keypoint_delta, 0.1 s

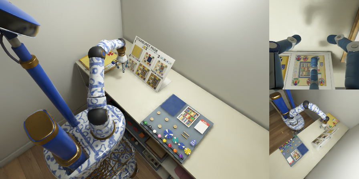R -105 914 953, 0 100 -1, -22 1 98, 64, tips 0 -40 147, 34 20 147, -35 20 146. Base. Camera 983, 0 79 62, 100 0 0

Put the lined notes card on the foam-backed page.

R500500500500500496498500505t500500500i500500500m499500500 B499443501
